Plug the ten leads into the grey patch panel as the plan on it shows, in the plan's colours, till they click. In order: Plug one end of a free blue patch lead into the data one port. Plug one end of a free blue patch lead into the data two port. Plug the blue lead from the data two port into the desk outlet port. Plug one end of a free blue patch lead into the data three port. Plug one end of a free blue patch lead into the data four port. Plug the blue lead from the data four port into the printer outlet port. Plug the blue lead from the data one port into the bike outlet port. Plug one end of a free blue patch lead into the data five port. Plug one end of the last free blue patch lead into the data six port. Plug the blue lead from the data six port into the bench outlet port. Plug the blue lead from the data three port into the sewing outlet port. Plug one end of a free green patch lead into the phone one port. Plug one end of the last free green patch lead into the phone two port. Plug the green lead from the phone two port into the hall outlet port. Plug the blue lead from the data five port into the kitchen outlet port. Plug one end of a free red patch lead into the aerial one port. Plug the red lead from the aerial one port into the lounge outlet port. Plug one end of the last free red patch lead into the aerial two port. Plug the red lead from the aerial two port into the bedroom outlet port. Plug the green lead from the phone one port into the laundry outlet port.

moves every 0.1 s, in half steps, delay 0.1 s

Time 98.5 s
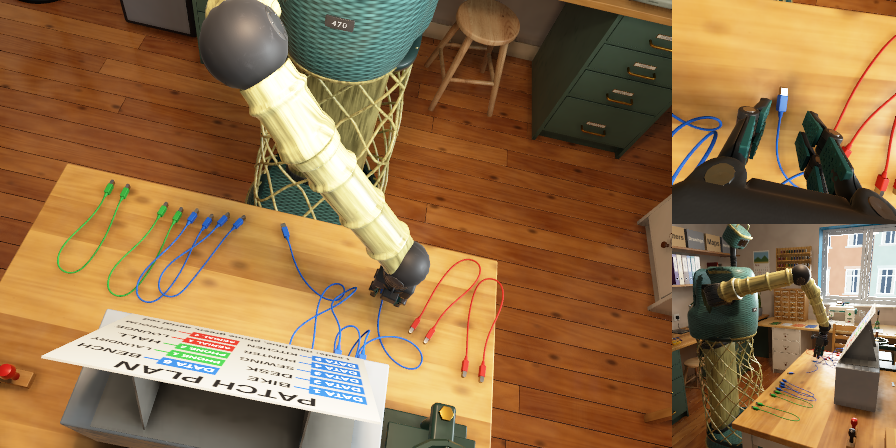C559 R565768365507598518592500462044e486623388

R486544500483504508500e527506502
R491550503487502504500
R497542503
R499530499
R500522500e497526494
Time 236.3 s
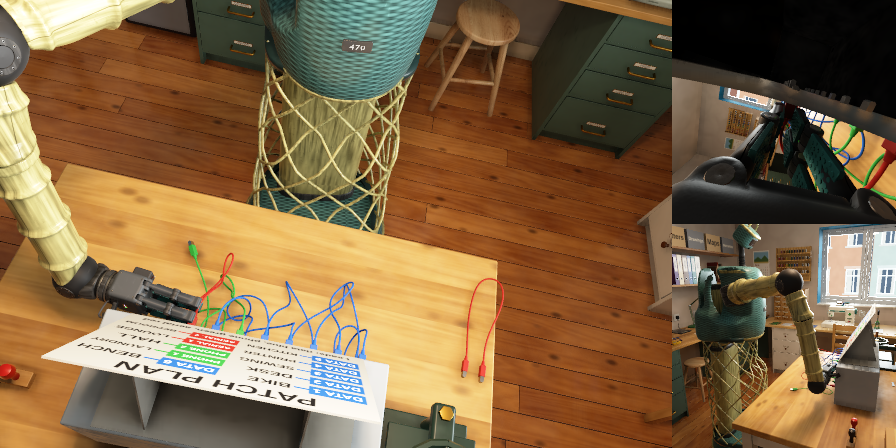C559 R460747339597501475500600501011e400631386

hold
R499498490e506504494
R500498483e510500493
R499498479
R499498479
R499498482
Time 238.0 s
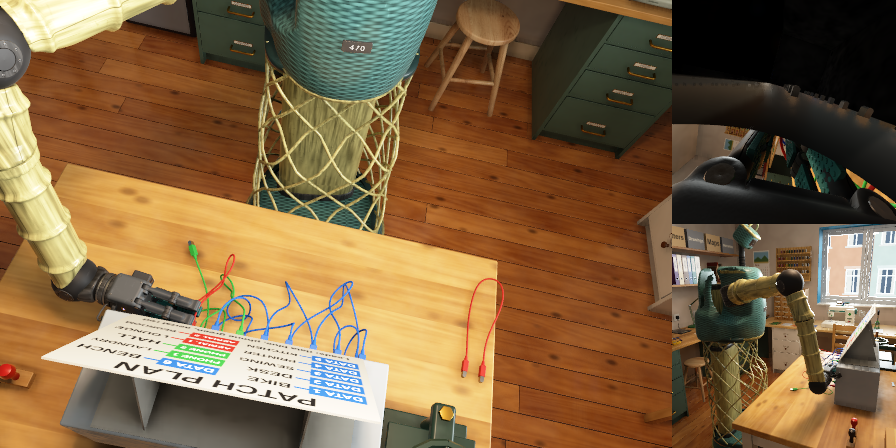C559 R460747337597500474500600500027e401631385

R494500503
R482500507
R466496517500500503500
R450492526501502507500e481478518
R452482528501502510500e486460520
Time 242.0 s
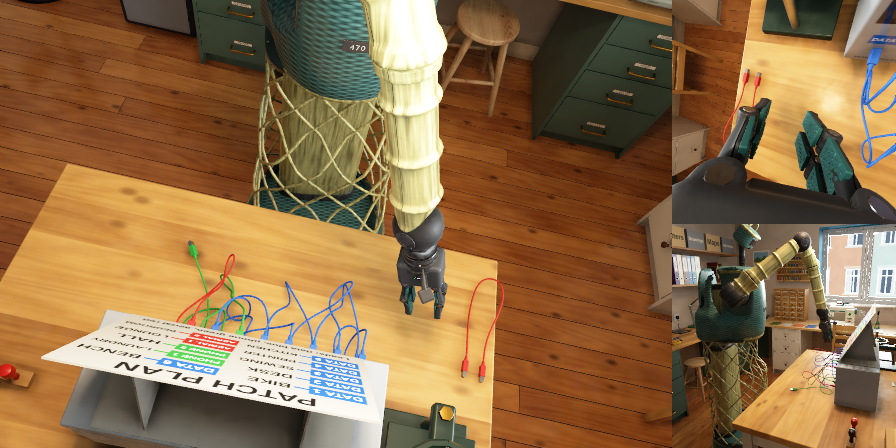C559 R577739347529593479408533523044e522576392

R542528529513488504500
R546530533513488504500e489542466
R549530533513488504500e485548462
R551530532513486504500e486556460
R551530529511486506500e486560460
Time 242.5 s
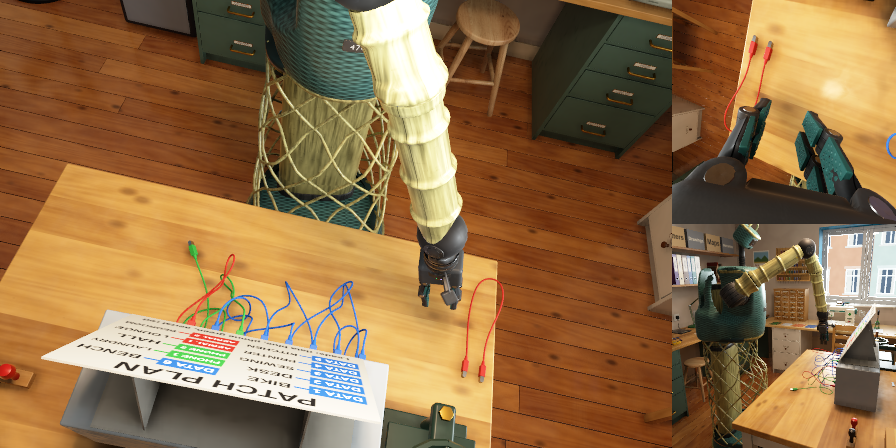C559 R588747355526596493405527516044e520586384

R551528523510488507500e486564460
R549526516507490507500e486570460
R548524509504490507500e485574462
R547522502503492509500e485578465
R542518492500496508500e485578467
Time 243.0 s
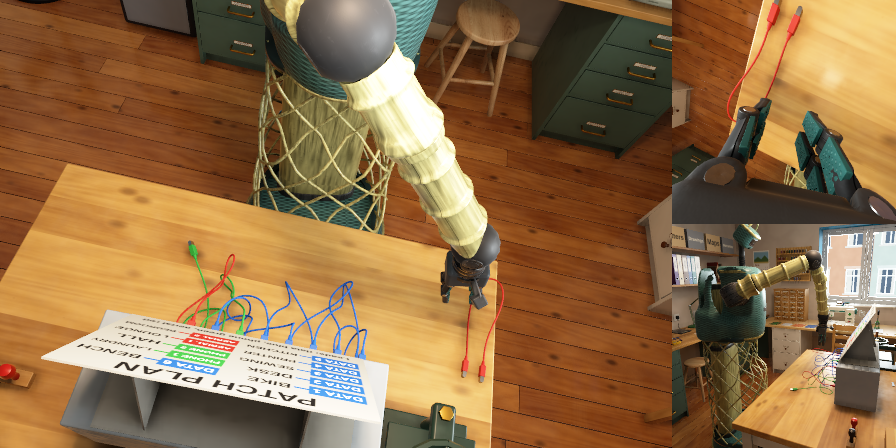C559 R602755361520598503402520507044e517604374

R538518482497498508500e485578470
R534516475494500508500e487580473
R530516468491504508500e486578477
R524514462490506507500e486576480
R517512458489508508500e487572484
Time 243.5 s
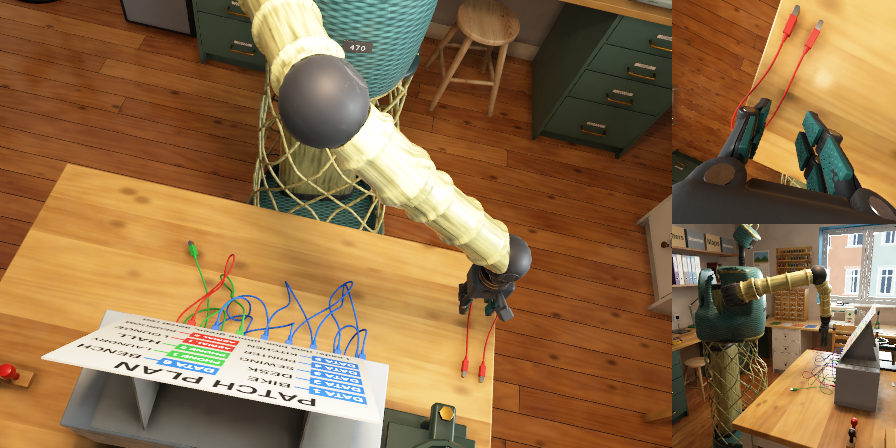C559 R612759355511599501401511506044e513626366

R512512455487512507500e490570487
R507512453487512507500e485566490
R502512453487512507500e487560493
R496510456490514507500e489558494
R493510459490514507500e490552496
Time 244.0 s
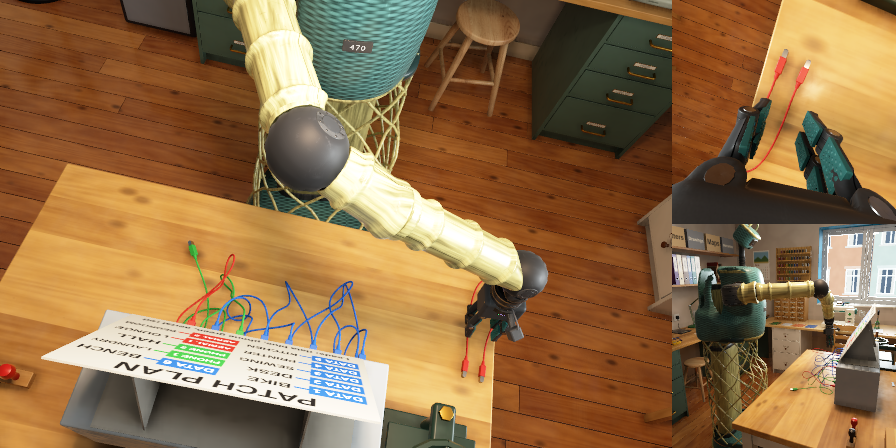C559 R614763342502599489401504516044e508648362

R490510462490512507500e493542496
R490508470491510506500e496538499
R493506476493510504500e494530500
R493506482494508503500e494524500
R494502486496506501500e497512500
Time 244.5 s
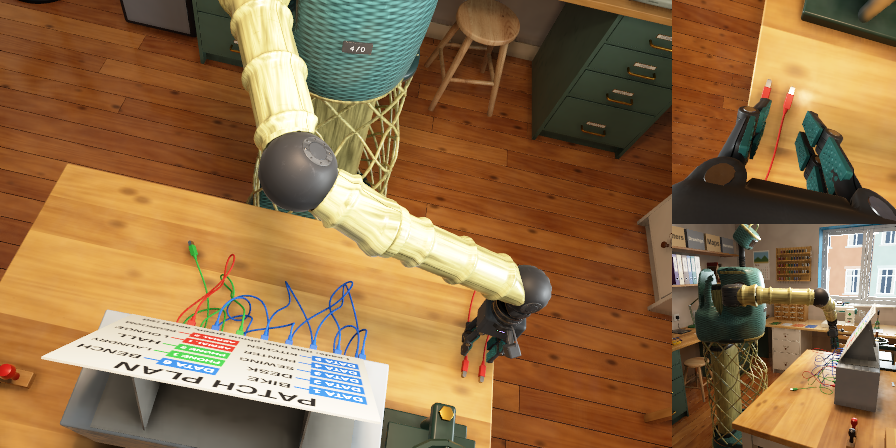C559 R612765333495598483404500527044e507658362

hold
R500500500
hold
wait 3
R499500501
hold
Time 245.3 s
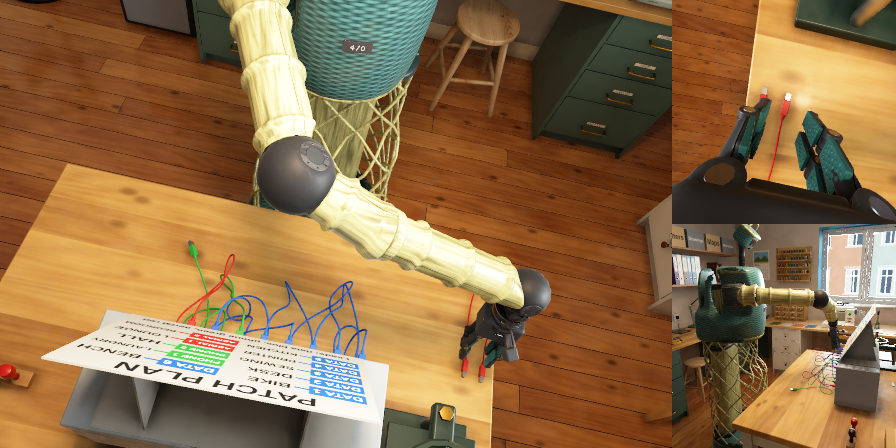C559 R611765332495598482404500529044e507658362

hold
hold
R500516500500498500480
R499532501500496500500
R500538503500494500500
R501536501500494500500
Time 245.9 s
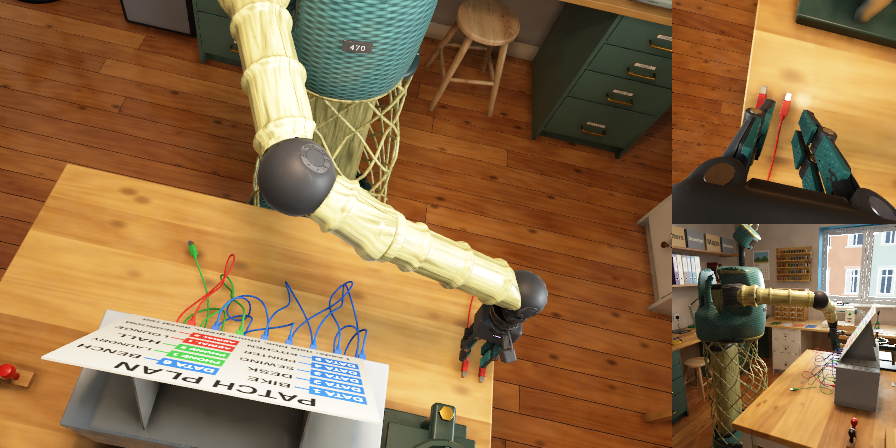C559 R611770332495598482404500527024e507662362

R500538500
R499538501
R500530500
R500520500
R501510501
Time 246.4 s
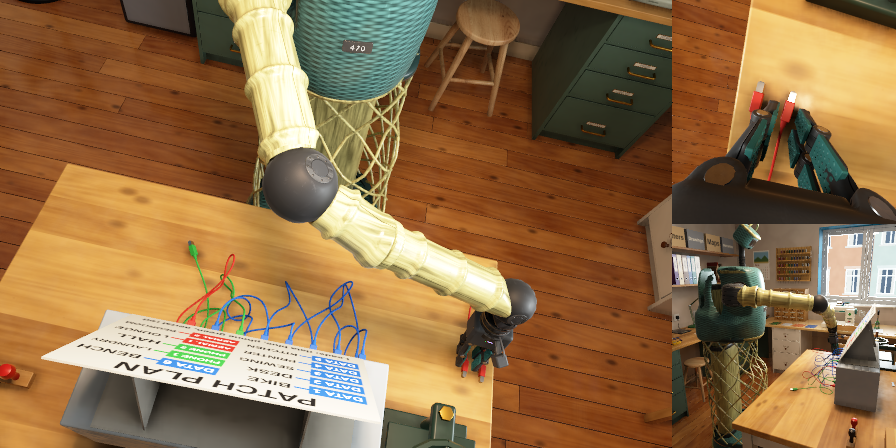C559 R611779332495598482403500525024e509667363

R500506503
hold
hold
R500506503500500500490
R500506503500500500490
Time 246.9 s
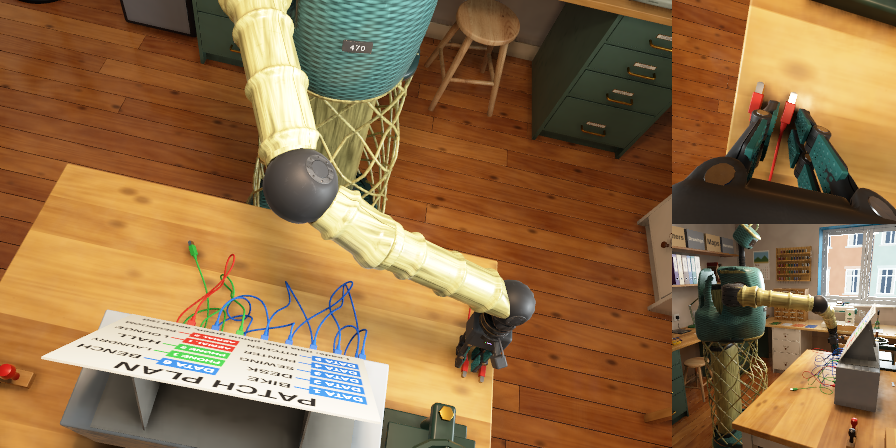C559 R611779332496598482403500525024e509667363

R501506501499500501490
R501506501499500501493
R500506500500500500487
hold
R499496501
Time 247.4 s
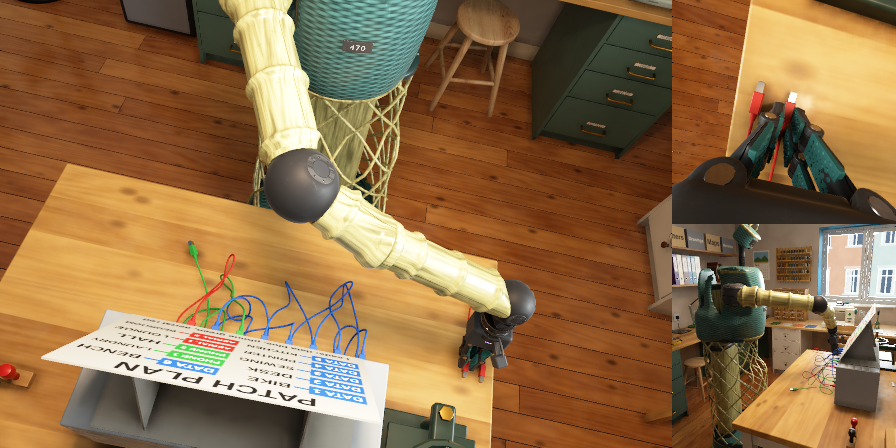C559 R611779332495598482403500525011e509667363

R499480501
R500446508497494494500
R500410525494486486500
R495384541492478474500
R490370552489470466500
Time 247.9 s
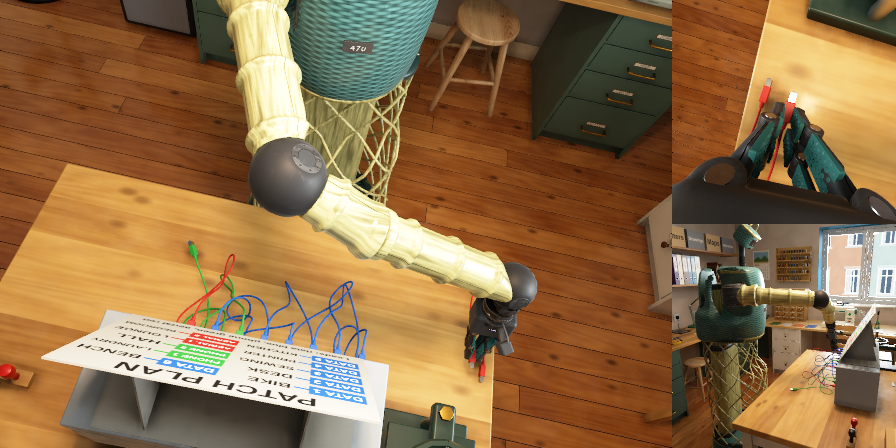C559 R611766336504597478402508517011e503659361

R485362551490468459500e364434488
R483360545492470452500e349458495
R480356539492470446500e339474504
R477354537492470441500e334494514
R473356538496470436500e336518524
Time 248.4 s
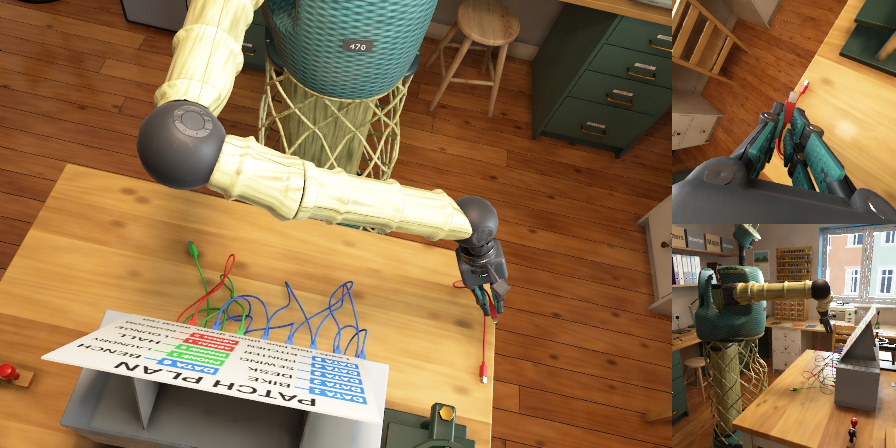C559 R606725349554580476416553486011e460642360

R469354537496470433500e337528534
R462358538499470431500e350534541
R454364542502470431500e368518546
R449372539503474432500
R445396538506478441500
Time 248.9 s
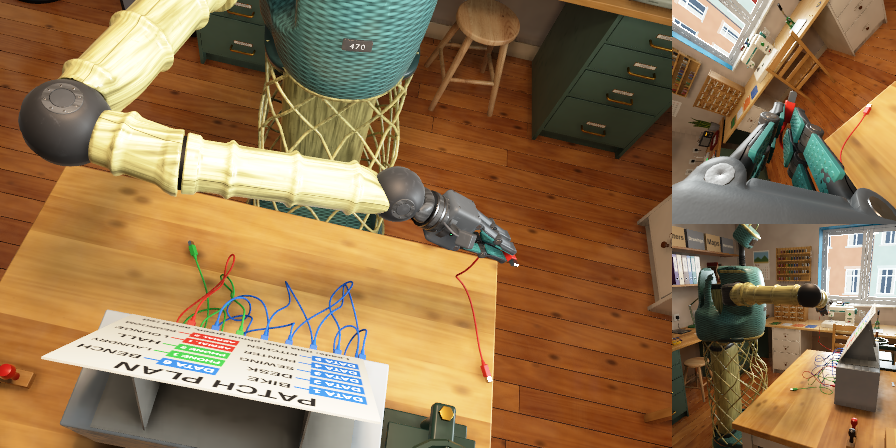C559 R595688360594534495466589470011e423646371

R442404535508480445500e433436538
R425412540512482444500e425478543
R401418547515482441500e413522552
R375432544515484438500
R364452541513486439500
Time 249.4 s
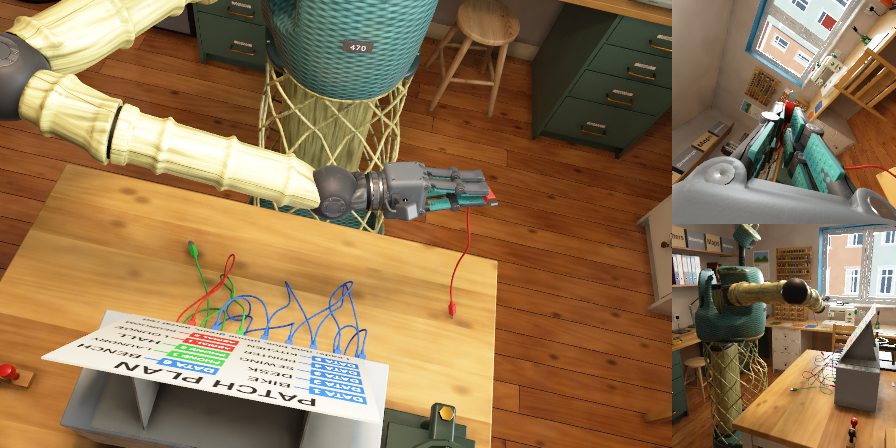C559 R571665371598483510519596478011e400643384

R358472536512490444500
R355488533512494449500
R357500529513504462500
R356506524516514476500e403516615
R365512520516520490500
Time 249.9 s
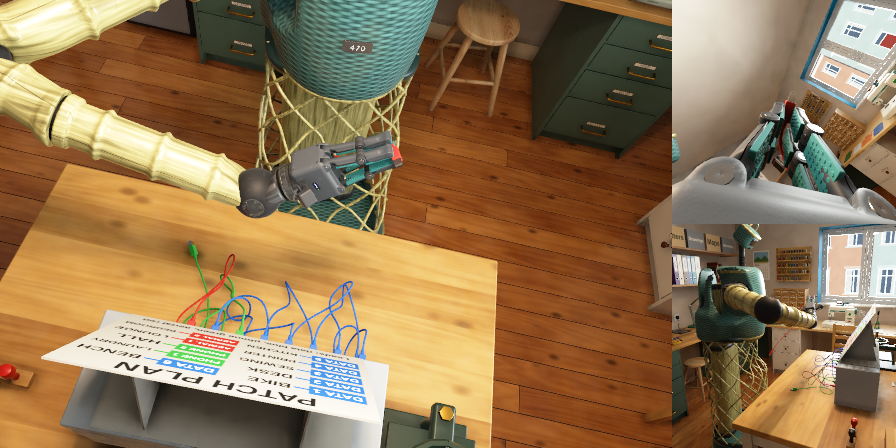C559 R537662379585448506553584487011e379657404

R377520515517522500500
R385532509518522507500
R381554499518522513500
R380574495518522519500
R387592488515520524500
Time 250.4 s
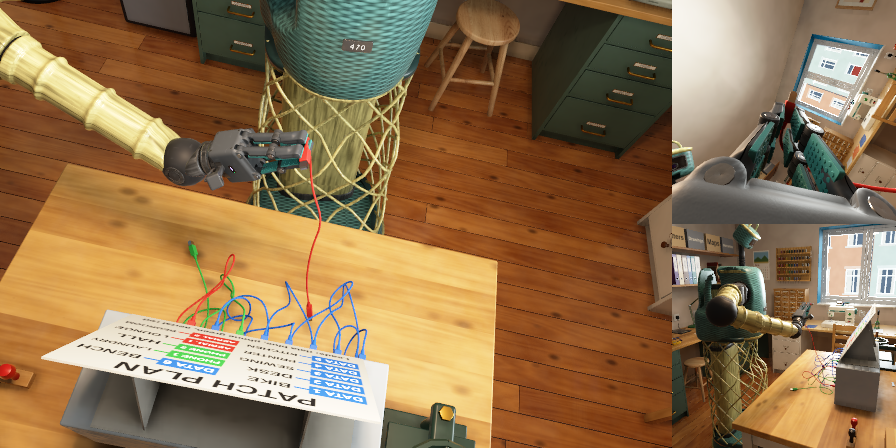C559 R503671381586453480546588491011e356655442

R398606482513516527500
R408616475511512531500
R414622472511508534500
R418622474510504538500
R420624472507502538500
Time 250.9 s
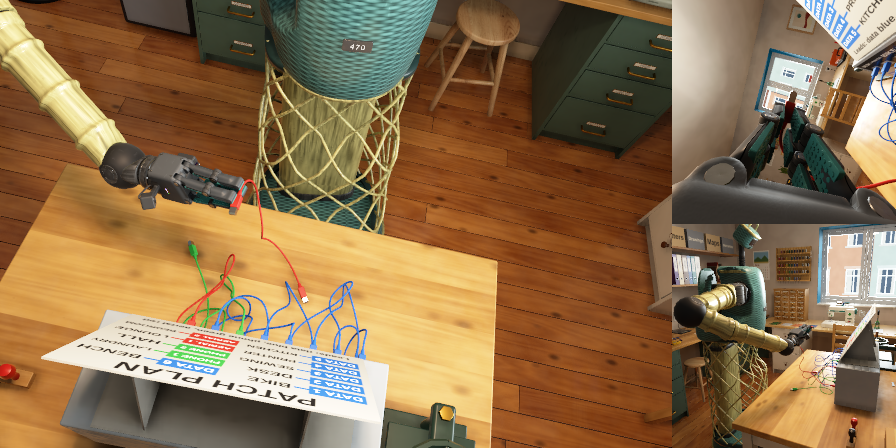C559 R474704376593484466516599498011e349656472

R421624468504500530500
R421624465504500521500
R425622464503500511500e509514452
R425622464e513520434
R428620461e518526424
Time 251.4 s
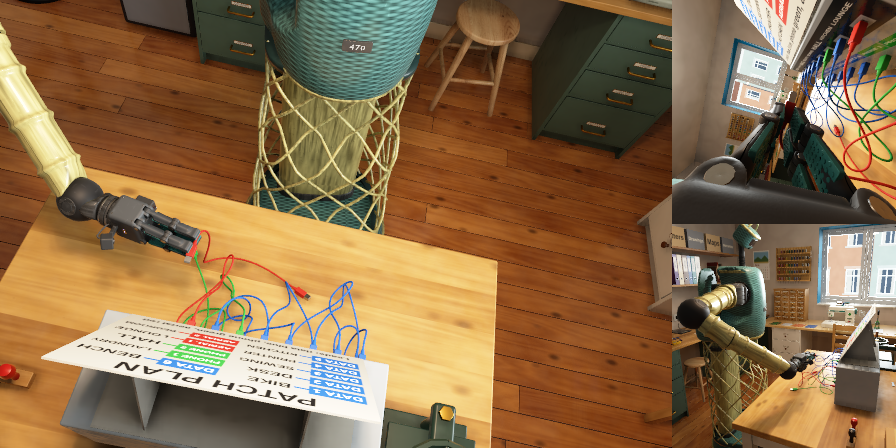C559 R452738367594500466500600500011e350659463

R430620457e523532415
R435616451e529540413
R445604444
R465578436
R486550435
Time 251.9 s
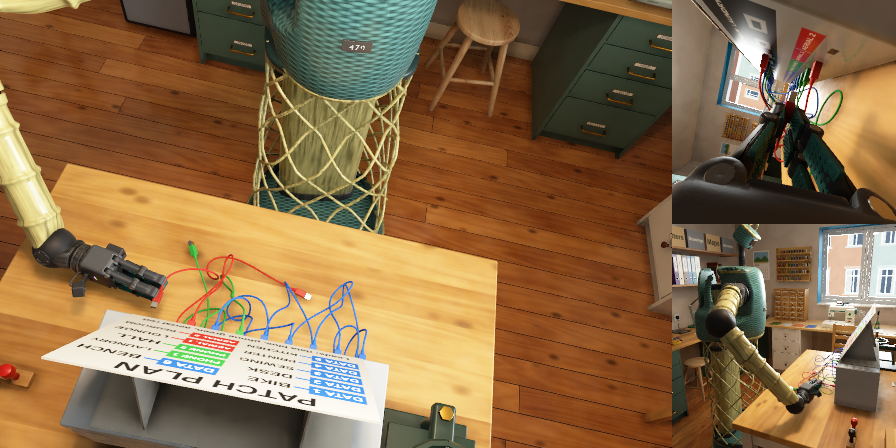C559 R436765355594500467500600500011e356667444

R499526448
R505510465
R506502483
hold
hold
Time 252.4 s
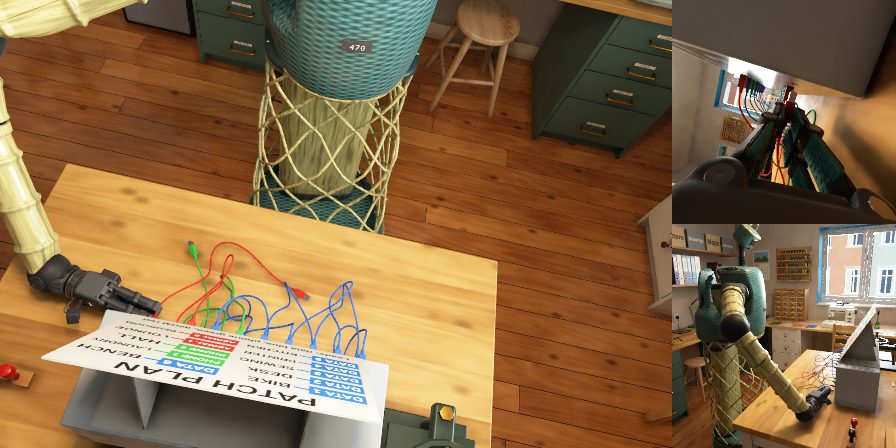C559 R435770345594500466500600500011e362672433

hold
hold
R503496500
R504496499
hold
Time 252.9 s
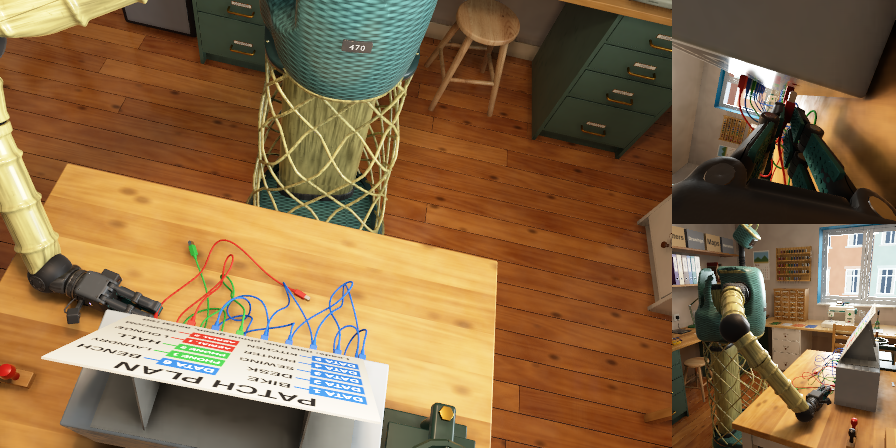C559 R436770345594500466500600500011e362672433

hold
hold
R500498497
R497498491
R497500489
R500500489
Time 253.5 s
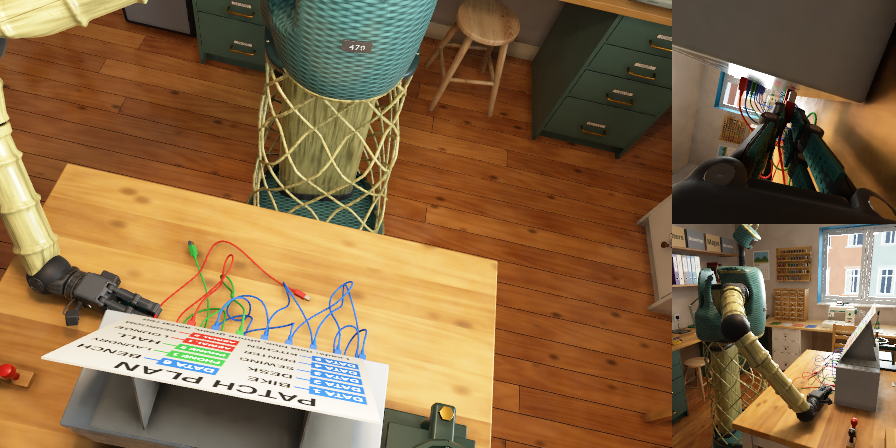C559 R435770344594500466500600500011e362672432

R500500489
R499498490
R499498493
hold
hold
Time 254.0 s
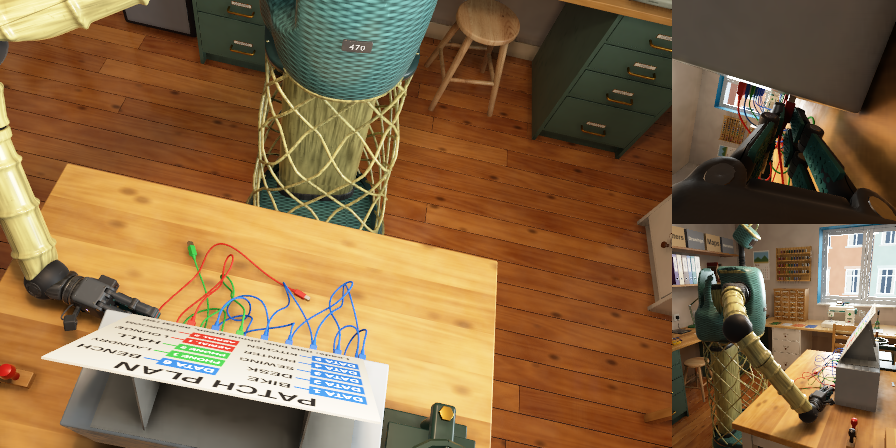C559 R435770341594500466500600500011e363673430

hold
R500498492
R499498484
R499498482
R499498479
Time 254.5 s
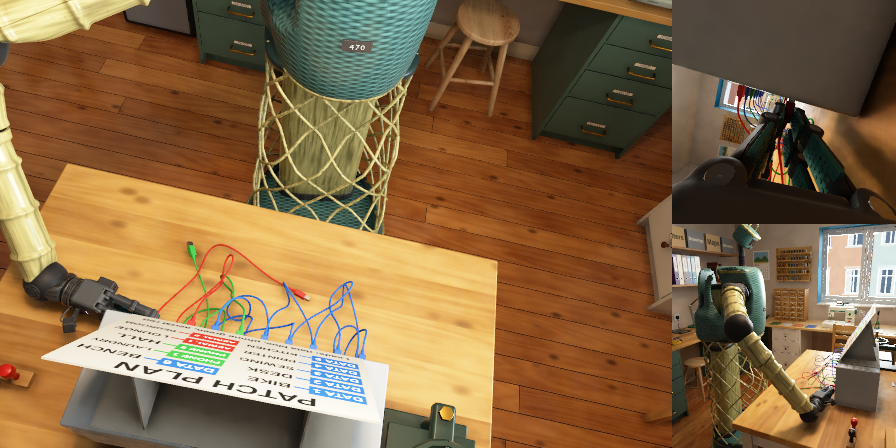C559 R435770340594500466500600500011e364673429

hold
hold
R500498494
R501498501
hold
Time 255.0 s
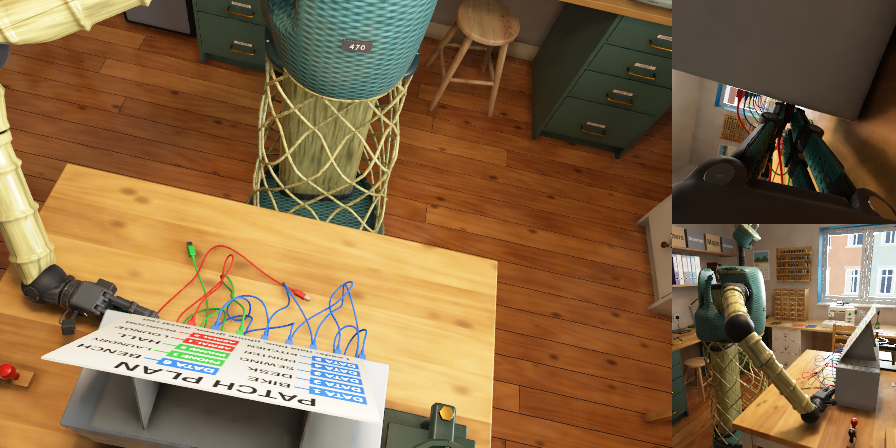C559 R435770340594500466500600500011e364673429

hold
hold
hold
R503498500500500500519
hold
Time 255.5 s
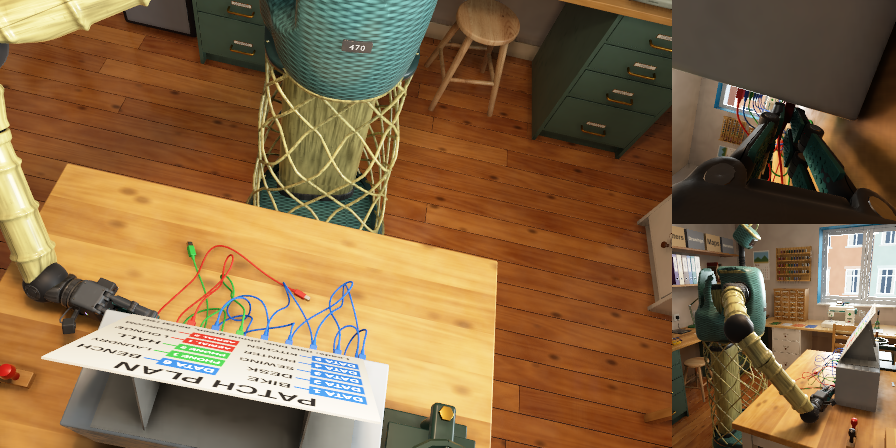C559 R435770340594500466500600500011e364673429

hold
hold
R496500504
R484500510
R470498518500498503500
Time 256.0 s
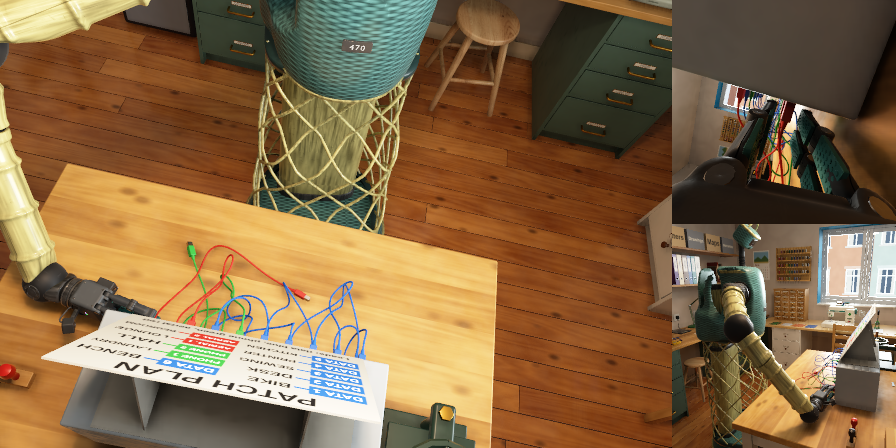C559 R433770341594500466500600500030e363673430

R455492528501492510500
R450480532501488516500
R463458531501486518500
R487438532500482523500e468448559
R512418541501476530500e461454589
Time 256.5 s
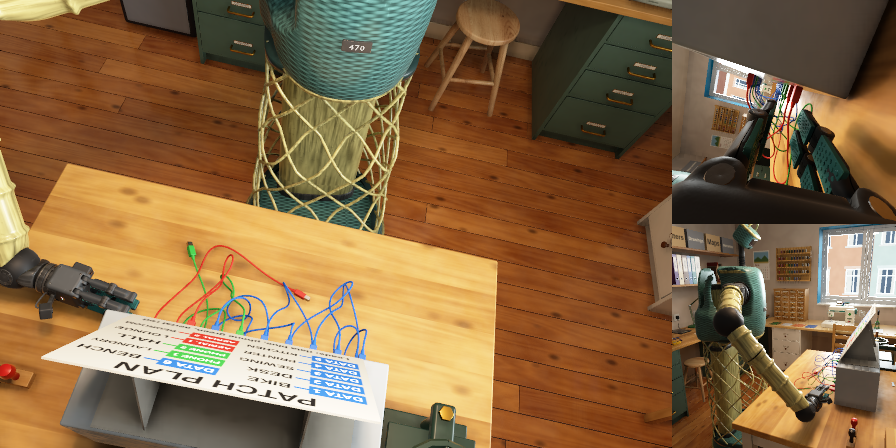C559 R424764348596511474489599501030e359666437

R534410554500470537500e462462602
R552414564495468541500e471462587
R570426568493464544500e481466563
R591444567490462547500
R607460563488460548514
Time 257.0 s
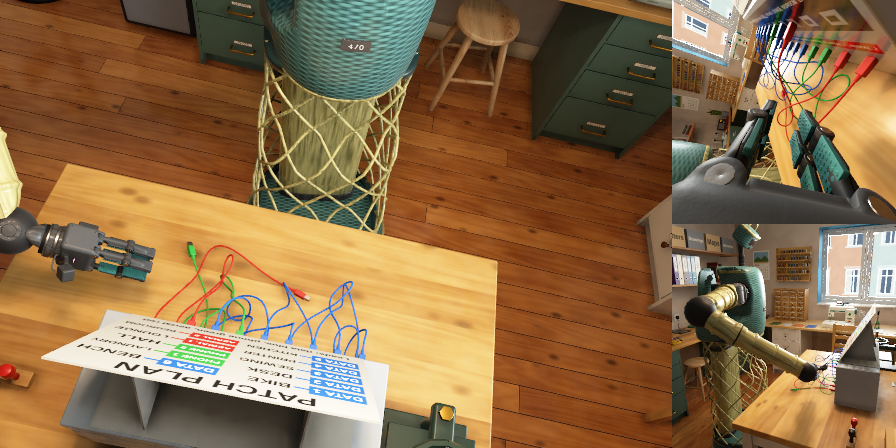C559 R436743363589545499455589490030e351655460

R617474556484458549500
R623486545480458548500
R626500534477460545500
R624510521474462542500e545462377
R614516511473464535500e553480375
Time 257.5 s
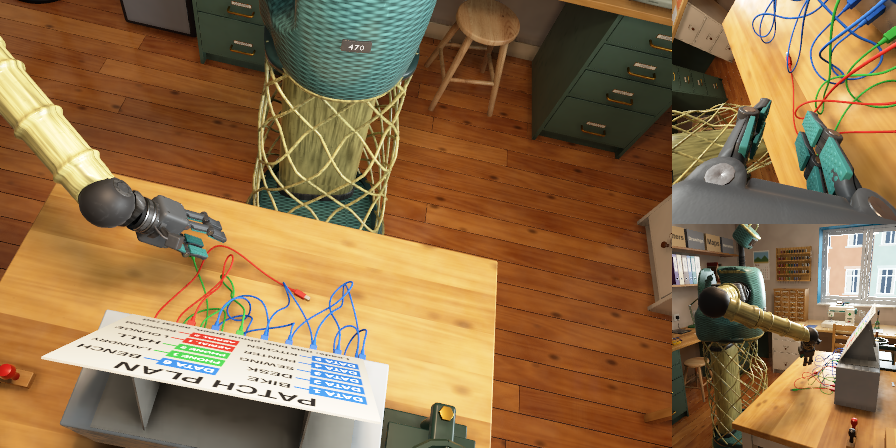C559 R468740376558580515432558455044e354646447

R607522501473466532500e566494368
R600530491473470527500e577484365
R598536482473472524500e590484366
R598536480472472522500e601482369
R596544475473474521500e613498375
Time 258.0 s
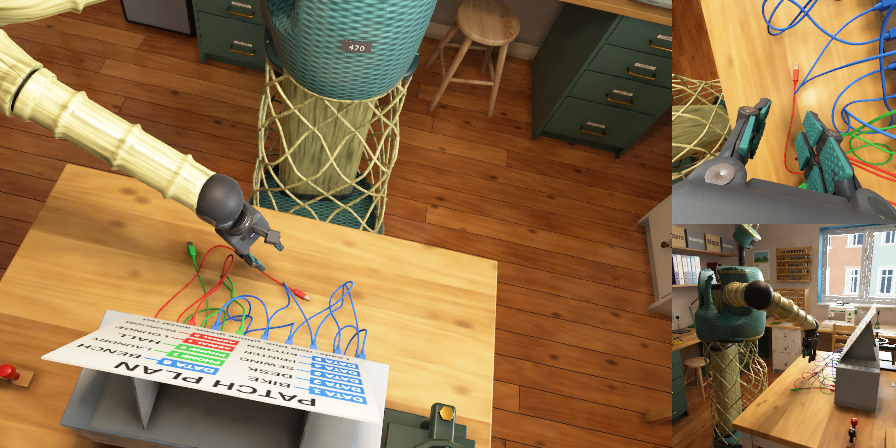C559 R498749373528596504440521423044e379641404

R592550474473476518500e617506385
R569554477479482513500e593520417
R548550483483486508500e568524444
R521540493490492504500e534522472
R504526499e511522492
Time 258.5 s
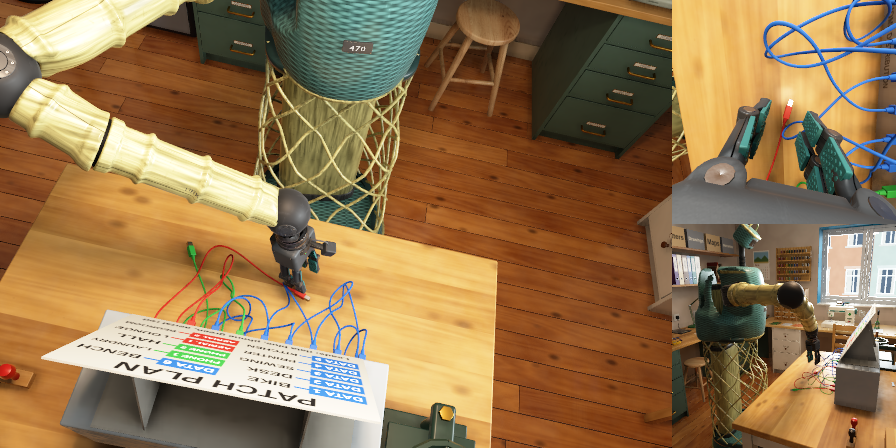C559 R515761368517598492452501412044e400644384

R496514499e500510500
Re499502501
R500500500
hold
R503498497500500500480
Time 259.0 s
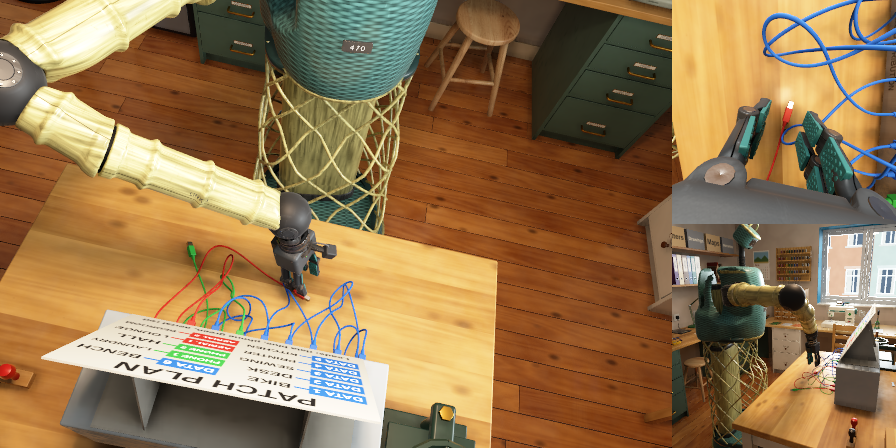C559 R515764368517598491452500412044e402646383

R513502490
R524508482500498500500
R528520478
R526534480e528526480
R516546487e523534483
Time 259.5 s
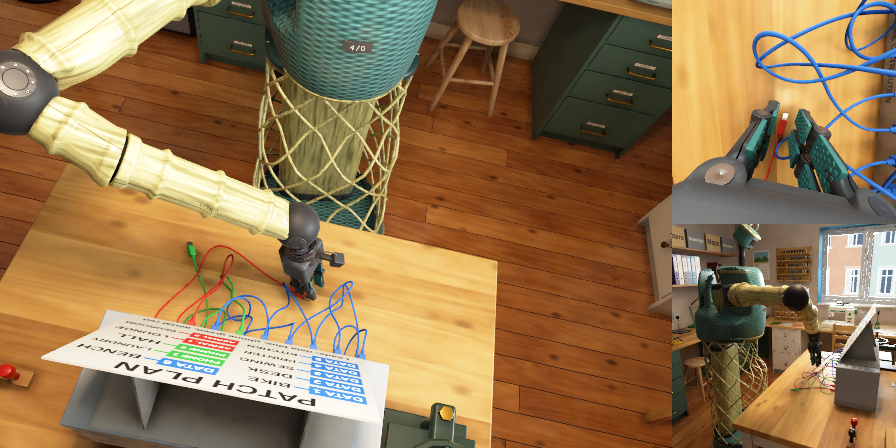C559 R520767364517598491453500412024e406647380

R506550494e514536492
R500544500e507530496
R500532500e506520497
R501522501e509518497
R497514503e499510501
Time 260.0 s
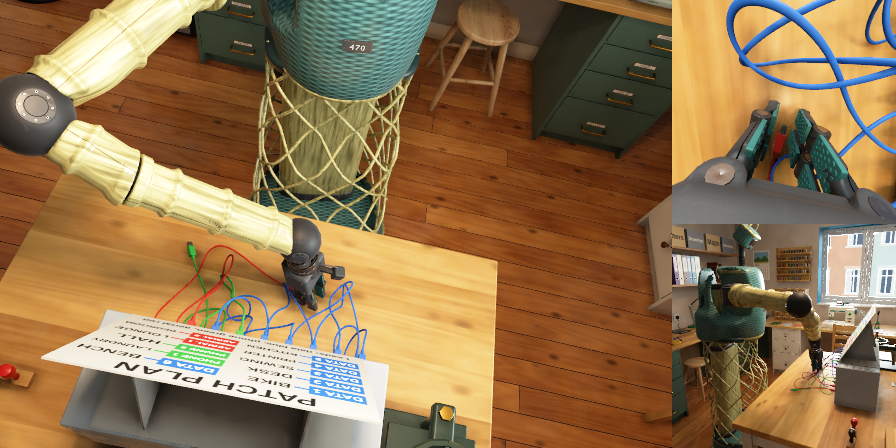C559 R521778363517598491453500412024e411655377

R479508513e482508513
R462500521e466500522
R457498522e460494525
R463500519e466496522
R477502514e480498514
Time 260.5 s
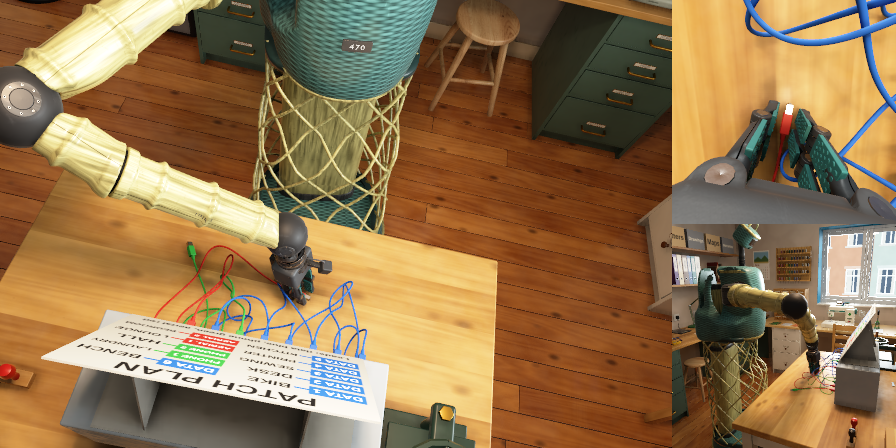C559 R513779366517598491453500412024e405656381

R489500508e489500508
R496502501e497502503
R499504501e500502500
R500504500e504504499
Re499506501
hold
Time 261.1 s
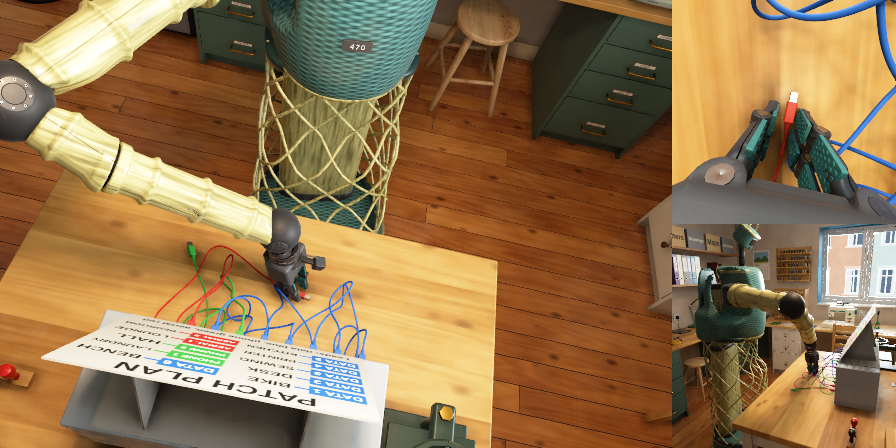C559 R511779368517598491453500412024e402655383

hold
R500504500500500500490
R500504500500500500490
R500504500500500500480
hold
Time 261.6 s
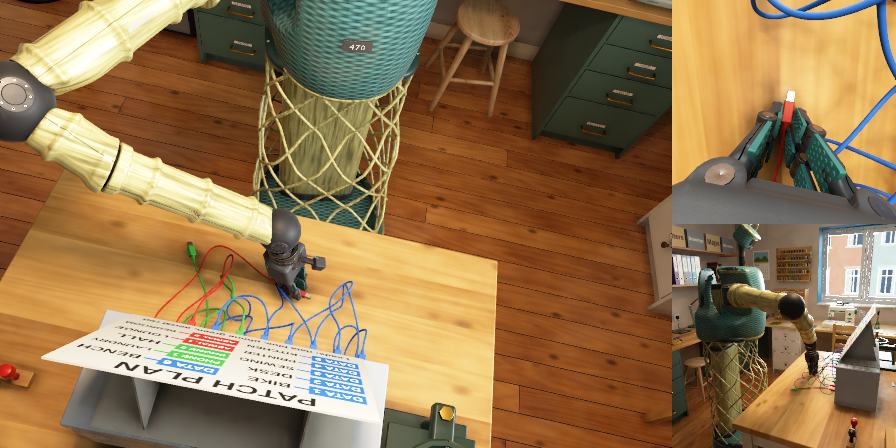C559 R511780368517598491453500412014e401656383

hold
hold
hold
hold
R500490500
R501474501501500499500
